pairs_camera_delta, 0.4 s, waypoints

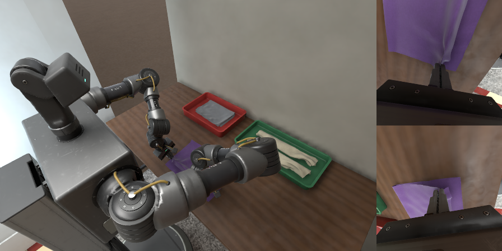R 111 301 961, 29 54 79, -64 72 -26, 2. L -98 174 1122, 29 54 79, -64 72 -26, 2. Base. Camera 1755, -9 -72 -68

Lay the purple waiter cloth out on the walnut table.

R: position x=-3 y=+14 z=-1 rotation rx=-4.8 ry=-3.0 rz=+3.5 grip=-2 | L: position x=-4 y=+13 z=+0 rotation rx=-4.7 ry=-2.9 rz=+3.6 grip=-1 | base forward=+0 left=+0 turn_left=+0.0
